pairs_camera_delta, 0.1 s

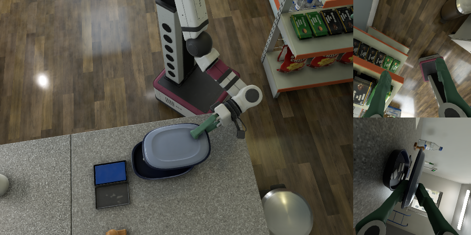R 63 54 971, -81 58 -1, -20 -30 -93, 15. L 667 -400 1098, 4 40 91, -60 74 -30, 100. Camera 997, -4 -40 -91

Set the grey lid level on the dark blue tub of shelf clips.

R: position x=+1 y=+1 z=+3 rotation rx=+0.0 ry=-0.1 rz=-0.1 grip=-15 | L: position x=+0 y=+0 z=+0
